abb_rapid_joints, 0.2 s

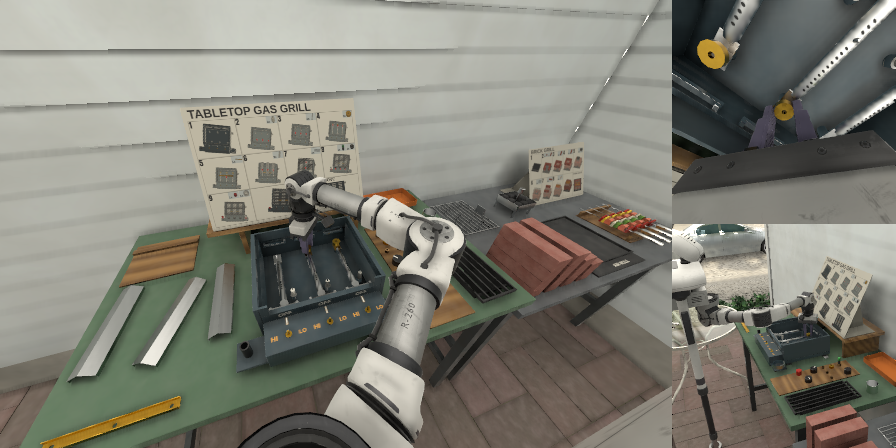R joints 56 98 -92 90 -82 88 159, 785 -109 933, 0 0 -100, -81 58 0, 26. Torso joints 637. Base. Head -19 38. Camera 251 -28 1442, 75 -25 -62, -32 -95 0
MoveAbsJ [56.4,97.6,-91.9,90.2,-82.4,88.3,159.1], vmax, fine, tool0;
g_MoveTo 25.6;
Set_torso [637.2];
Set_base [0.0,0.0,0.0];
Set_head [-18.6,38.1];

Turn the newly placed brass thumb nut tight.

MoveAbsJ [56.5,98.0,-92.4,90.6,-82.4,87.5,167.4], vmax, fine, tool0;
g_MoveTo 0.0;
Set_base [0.2,0.1,0.0];
